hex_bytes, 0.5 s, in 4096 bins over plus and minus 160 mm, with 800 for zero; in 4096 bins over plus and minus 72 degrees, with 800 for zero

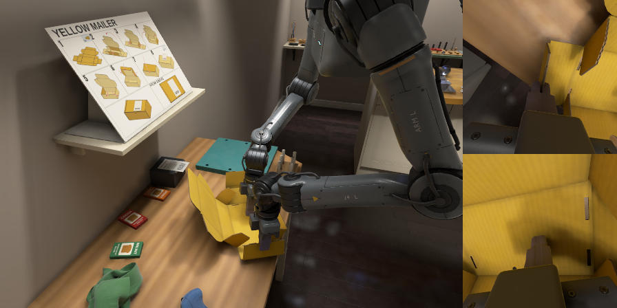R 65 733 822, -10 97 -20, -17 19 97, 0. L 93 673 613, -1 100 0, -17 0 98, 2. Base. Camera 1569, 0 51 86, 100 0 0

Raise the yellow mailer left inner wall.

800800800800800800FFF804A9461481185E808FF0800800800
